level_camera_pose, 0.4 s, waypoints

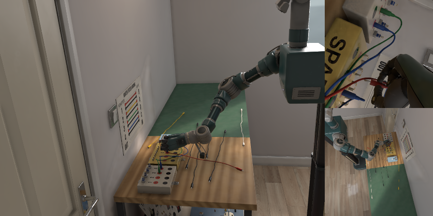R -56 750 1485, -66 31 68, -73 -3 -69, 0, tips 17 35 106, 19 56 108, 7 44 65, -10 43 57, -22 41 52. Base. Camera 851, -3 34 94, 100 8 0
R486687621434531568427497431000t500500500i500500500m500500500r500500500l500500500 B500500500

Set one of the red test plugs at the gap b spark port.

R486693621432529568428492431000t500504498i500497498
